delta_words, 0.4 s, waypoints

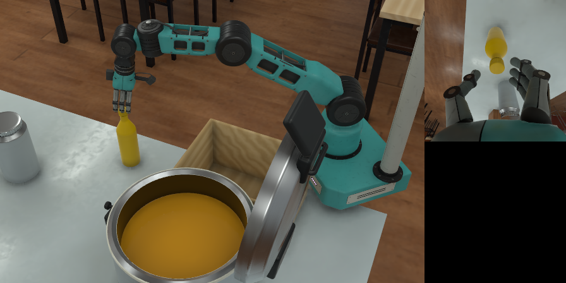R -288 1048 1291, -14 99 1, -4 0 -100, 49, tips 0 -33 122, 19 31 123, 0 31 123, -19 31 123. Camera 1302, -1 69 73, 100 1 0

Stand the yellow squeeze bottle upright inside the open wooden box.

R left 3 down 39 near 1 tipaway 0 close 9t500507499i500496499m500496499r500496499
